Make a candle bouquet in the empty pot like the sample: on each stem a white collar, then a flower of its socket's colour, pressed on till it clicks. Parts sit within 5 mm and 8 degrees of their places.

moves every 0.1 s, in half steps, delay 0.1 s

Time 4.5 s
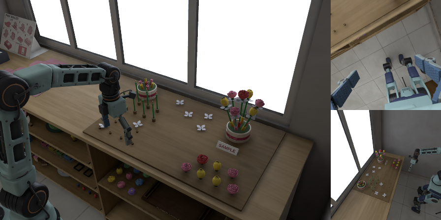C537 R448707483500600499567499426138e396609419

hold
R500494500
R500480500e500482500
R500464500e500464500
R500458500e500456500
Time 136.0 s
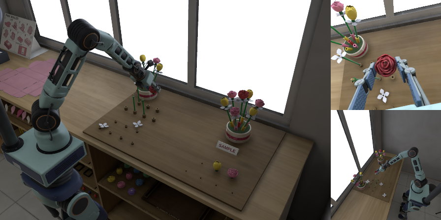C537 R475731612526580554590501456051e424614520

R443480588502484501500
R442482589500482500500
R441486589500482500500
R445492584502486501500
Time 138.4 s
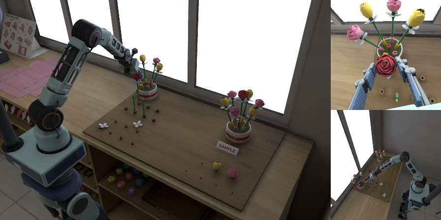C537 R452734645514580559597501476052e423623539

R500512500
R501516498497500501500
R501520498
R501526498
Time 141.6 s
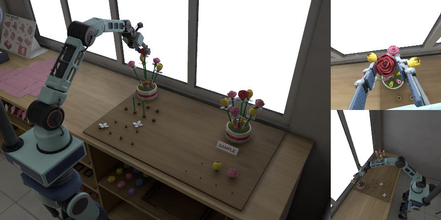C537 R464708672528577557590499456052e413628554

hold
hold
R498500499
R499504497
R499508497
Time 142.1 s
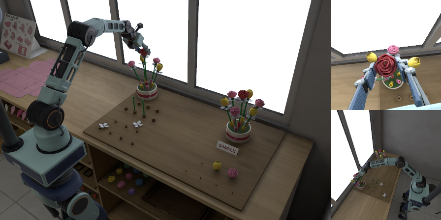C537 R464708672528577557590500456052e413628554

R499510497
R498510499
R500510500
R500510500
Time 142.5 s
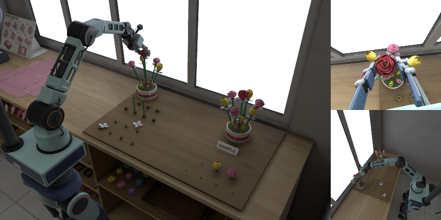C537 R464710671528577557590500456052e413629554

R500512500
R500512500
R500512500
R501510498
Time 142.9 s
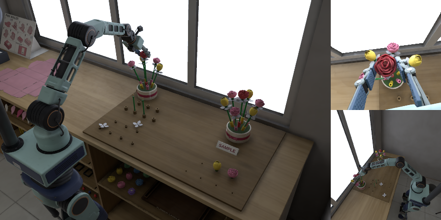C537 R464713671528577557590499456052e413629555

R501510498
R500510500
R500512500
R500510500
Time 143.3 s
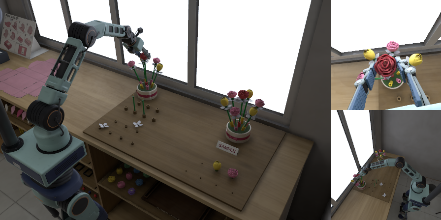C537 R464715671528577557590500456052e414630555

R500510500
R500510500
R500510500
R498508499
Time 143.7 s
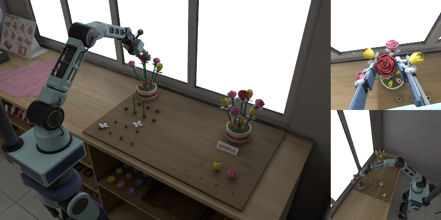C537 R464718671528577557590500456052e414631556

hold
hold
R500500500
hold
R500500500500500500518
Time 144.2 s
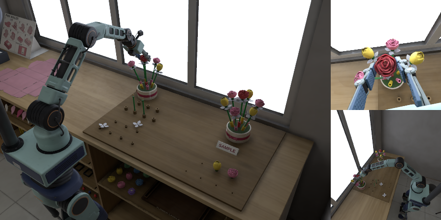C537 R464718671528577557590499456052e414631556

hold
hold
hold
R501498498
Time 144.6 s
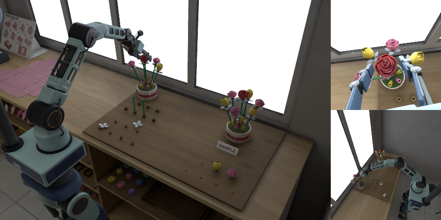C537 R464718671528577557590499456070e414631556

R498492495
R493482489
R490468481
R485464473497500501500
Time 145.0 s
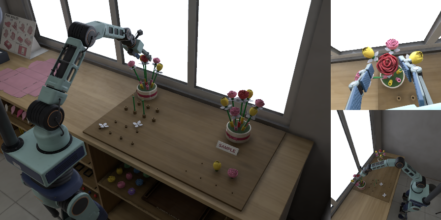C537 R463715669528577557590499456070e412627553

R475472465495498502500
R463492456490498505507
R452514445485498507500
R444532438480496507500
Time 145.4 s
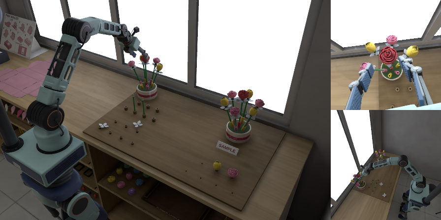C537 R455712659525582551590499457077e409620547

R441546435477496509500
R438552432477496510500
R439556430474496512500
R442556433474496512500
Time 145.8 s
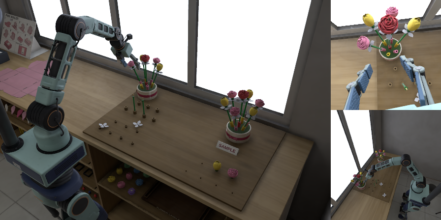C537 R443721646519590540592498460077e406617544

R444558434475496510500
R443558431475496510500
R443558431477496510500
R445560432477496510500e506506507
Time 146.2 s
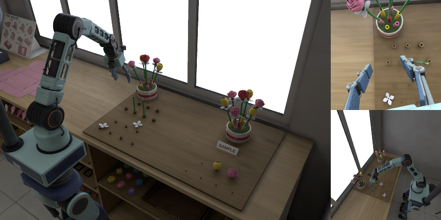C537 R431734630511597523593498463077e404616545

R449560431475496510500
R447560431474496512500
R447560431476496512500
R449560431477496510500
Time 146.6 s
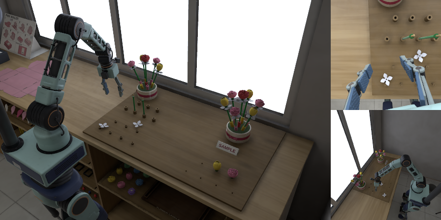C537 R418749613502600503594499467077e405619547

R450562430477496510500
R454560435477496509500
R462560443480496507500
R472554455485498505500
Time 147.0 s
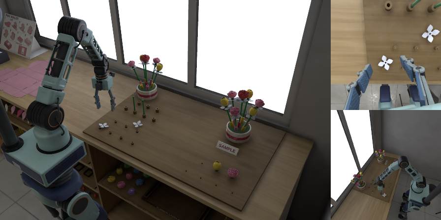C537 R409760600497599488595499470077e406624553

R484540475492500503500
R492526488
R499512497499500502500
hold
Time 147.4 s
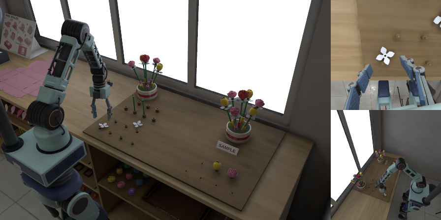C537 R405768595495598483595500470077e407628557

hold
hold
R500508500
R501518498
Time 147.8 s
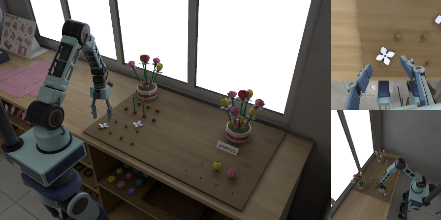C537 R406769595494598483595500470077e407628557

R499530497
R499538497501500498500
R499540497
R500534496
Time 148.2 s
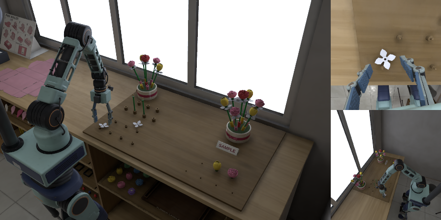C537 R405777594495598483595500470077e408632561

R499524497
R498514499
R500506500
hold
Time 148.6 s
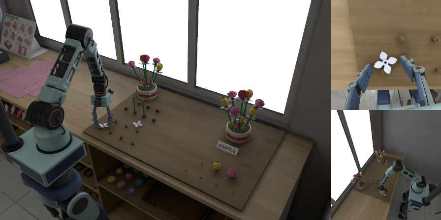C537 R405780594495598483595499470077e408635563

hold
R500500500500500500482
hold
hold
hold
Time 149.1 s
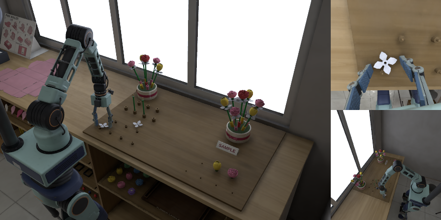C537 R405780594495598483595499470065e408635563

hold
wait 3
R498492499
R500480500
R506464502500504500500
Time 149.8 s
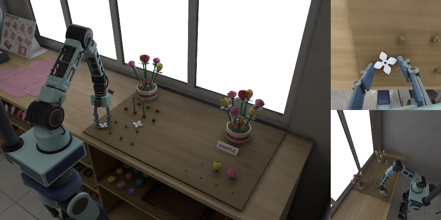C537 R405779594495598483595499470062e408633562

R511452506501508498500
R521442517502516494500
R532438523503524493500
R542436531503530493500
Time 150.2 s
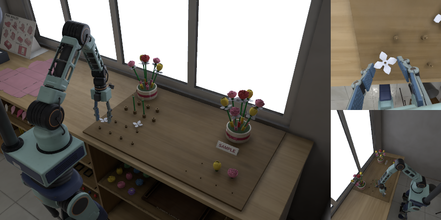C537 R410766597497599485591497459062e406626556

R547438533504534491500
R552442537504534491500
R552444537504534491500
R556448538504534489500
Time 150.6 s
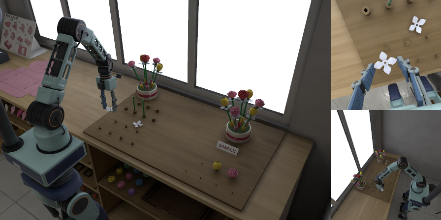C537 R419754604500599488579493439062e404622552

R557450541504534489500
R559454542504534489500
R563458543504534489500
R564466546504534491500
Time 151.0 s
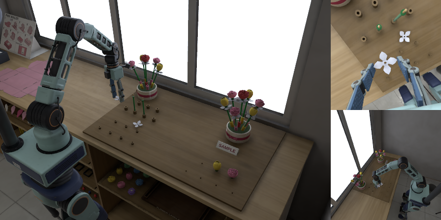C537 R432744613505599490559489420062e404623553

R562476545504532491500
R554494538504526491500
R541510528505520493500
R521516517504510495500
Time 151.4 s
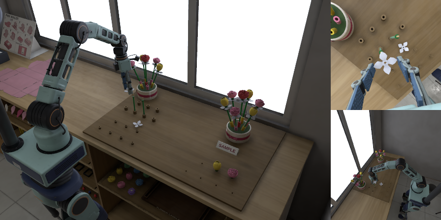C537 R446741623509599491538488408062e406629559

R509516505501504496500
R502510501
hold
hold
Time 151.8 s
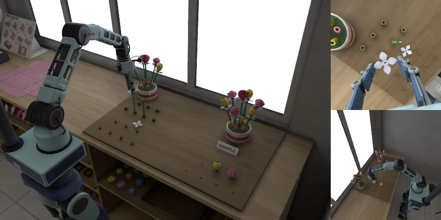C537 R447743623511599492536488407062e406631560

R500500500
hold
R500504500
R500508500
R502512501
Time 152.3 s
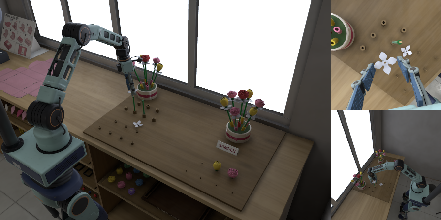C537 R447744623511599492536488407062e406631560

R502512501
R500510500
R500510500
R500512500
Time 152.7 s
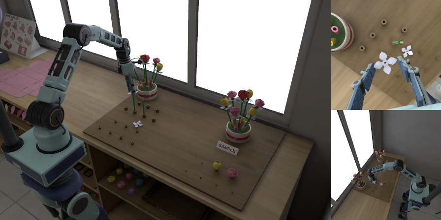C537 R447746624511599492536488407062e407632561

R500512500
R500510500
R500510500
R500510500
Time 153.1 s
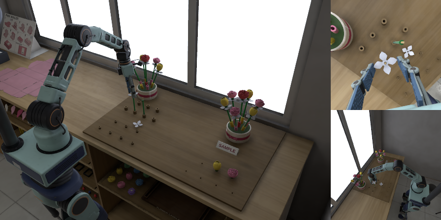C537 R447749624511599492536488407062e407633562

R500510500
hold
R498502499
hold
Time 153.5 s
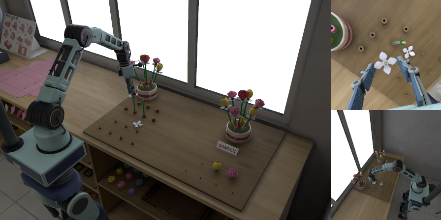C537 R447750624511599492536488407062e407634562

R500500500
R500500500500500500513
hold
hold
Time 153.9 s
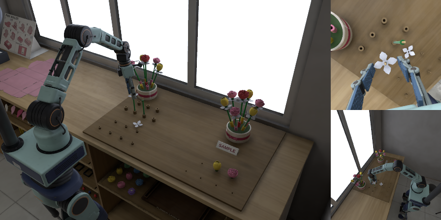C537 R447750624511599492536489407072e407634562

hold
R500498500
R500492500
R500482500
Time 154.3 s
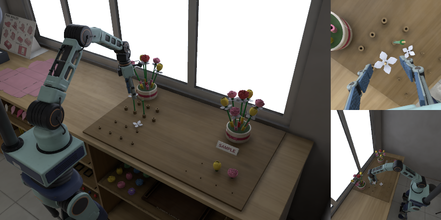C537 R447749624511599492536489407075e407633562

R504470495e506484485
R512462485
R530464466501504496500
R545476449503506493489
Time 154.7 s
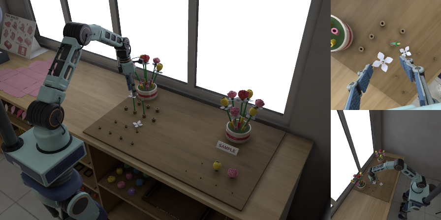C537 R450742620512599492535489407075e408628557

R560486433504506491500
R568492421504506491500
R570496417502506490500
R572500418502508490500
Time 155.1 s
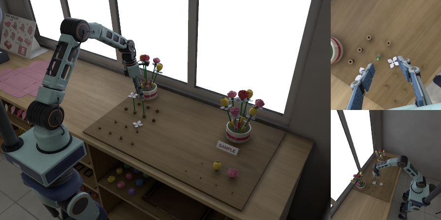C537 R464740604519598494530489405064e409621549

R571502420504508491500
R570504417504508491500
R570504417502506488500
R571506420502506488500
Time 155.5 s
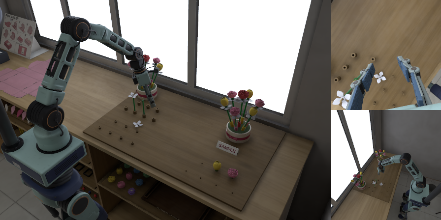C537 R480741586526597496524490403064e412618542

R568508421502508490500
R569508419502508490500
R571510420502506490500
R571510420504506489500
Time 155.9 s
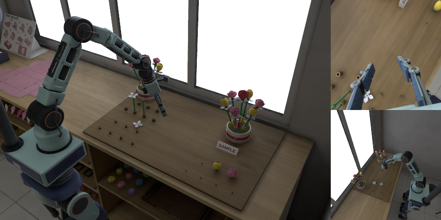C537 R497743566533594497517491402064e417617537

R570512417504508489500
R572512418502508488500
R571512420502508490500
R568514421504506491500
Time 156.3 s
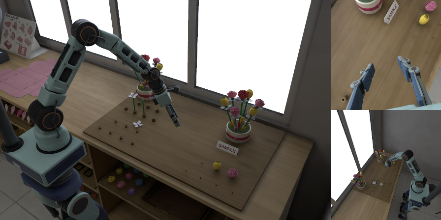C537 R513746549540592497511492401064e425619532

R569514419504506489500
R570514422502508488500
R571516420502508488500
R571518420504508489500
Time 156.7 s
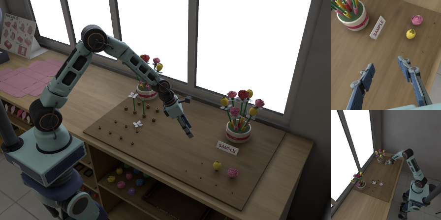C537 R527749534547588497506494400064e435623525

R571518420504506491500
R570518424502506490500
R571520424502508488500
R570522424504508489500
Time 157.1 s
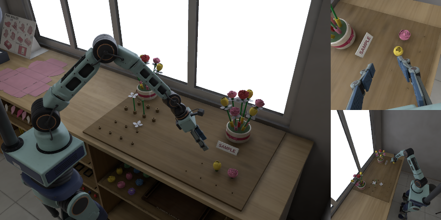C537 R543754516553585497500496400064e445630515

R570524424504506489500
R569526426504506489500
R562530438504506491500
R555532450501504492500
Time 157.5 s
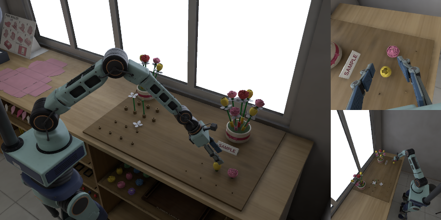C537 R558760501559581497495500400064e455641503

R539530470500502494500
R523524485
R510512497
hold
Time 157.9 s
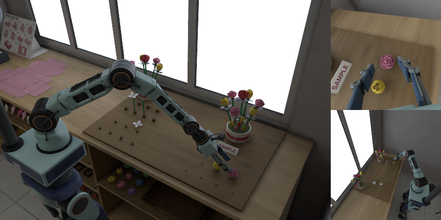C537 R564765496561579496494500400064e459647500

hold
hold
R503508499500502500500
R507520498
